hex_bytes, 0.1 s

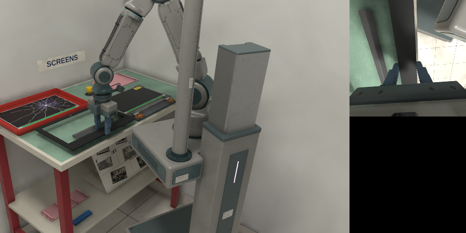R -228 629 1097, -1 100 -1, 81 0 -58, 41. Base. Camera 669, 3 45 89, 100 -8 0

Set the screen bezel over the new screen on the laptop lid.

88E7EF7A380C81B801FD5800800800
